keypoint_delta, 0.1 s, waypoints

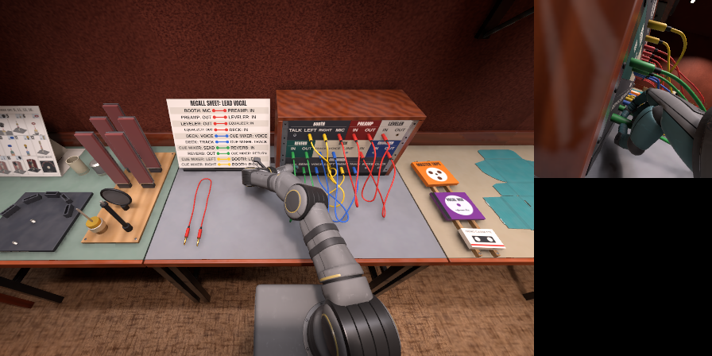R 110 666 625, 43 73 53, 88 -48 -5, 0, tips 10 30 88, 15 47 91, 5 38 53. Base. Head 0 49. Camera 711, 0 75 66, 100 0 0

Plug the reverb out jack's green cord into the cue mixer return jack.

R502499498495502501502498501t508520489i504481487m500500500 B500500500 E501500
